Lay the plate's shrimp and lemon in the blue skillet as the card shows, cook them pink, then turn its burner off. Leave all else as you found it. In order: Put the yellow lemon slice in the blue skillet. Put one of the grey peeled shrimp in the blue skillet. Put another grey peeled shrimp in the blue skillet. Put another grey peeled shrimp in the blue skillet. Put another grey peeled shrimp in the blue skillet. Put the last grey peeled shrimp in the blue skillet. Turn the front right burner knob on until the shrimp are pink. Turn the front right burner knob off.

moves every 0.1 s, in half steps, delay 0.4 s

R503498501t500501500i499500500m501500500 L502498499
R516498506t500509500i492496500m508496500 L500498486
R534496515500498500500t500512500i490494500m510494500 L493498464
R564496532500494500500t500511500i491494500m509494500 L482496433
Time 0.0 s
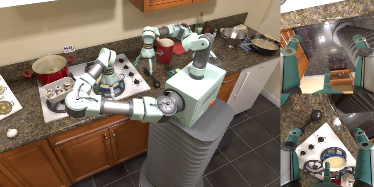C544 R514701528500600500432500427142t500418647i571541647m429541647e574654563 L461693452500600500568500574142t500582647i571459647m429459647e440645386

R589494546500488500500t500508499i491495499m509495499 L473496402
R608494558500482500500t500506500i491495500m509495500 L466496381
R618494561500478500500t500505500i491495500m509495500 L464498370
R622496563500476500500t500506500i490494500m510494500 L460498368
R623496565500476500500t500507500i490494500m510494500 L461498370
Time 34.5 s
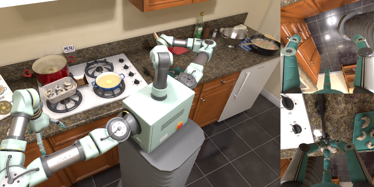C544 R533721548493599511598510480017t500486646i515508647m484508647e606659518 L395692380500600500574500567142t500582647i571459647m429459647e403660315

R363498481509510511500e378492527
R363496481509510511500
R363498481509512511500i495500498
R361498483509512511500
R361498483509512511500
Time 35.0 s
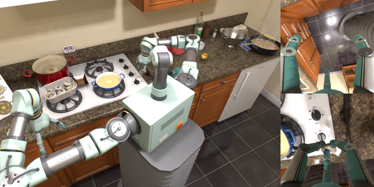C544 R503721546487597518595518473017t500486646i515508647m484509647e584656527 L395692380500600500574500567142t500582647i571459647m429459647e403660315

R363498481507510511500
R365498482507508509500
R367500482505506509500
R377502485
R395506487502502504500m508498497
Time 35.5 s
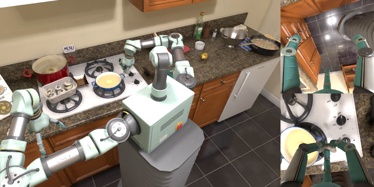C544 R474721543482595525590526466017t500486646i515508647m484509647e557656531 L395692380500600500574500567142t500582647i571459647m429459647e403660315

R419508490
R444510493
R466508496m507498497
hold
R496500500
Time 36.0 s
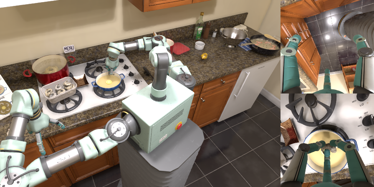C544 R448722540479594528588530464017t500486646i515508647m484509647e532658527 L395692380500600500574500567142t500582647i571459647m429459647e403660315

hold
hold
hold
hold
R506498501
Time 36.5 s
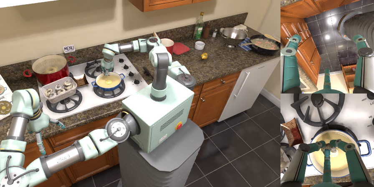C544 R441723540479593529588531464017t500486646i515508647m484509647e524660524 L395692380500600500574500567142t500582647i571459647m429459647e403660315

hold
R508498501
hold
hold
hold
